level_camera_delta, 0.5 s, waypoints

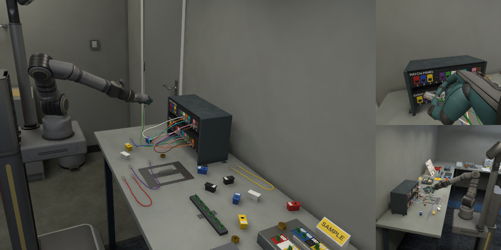R -192 461 1472, 17 65 74, 99 -10 -13, 2, tips 15 28 91, 16 47 92, 6 38 52. Base. Camera 706, 2 36 93, 100 -5 0

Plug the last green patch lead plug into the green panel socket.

R555495488520585486498t502517491i503484488m500500500 B500500500
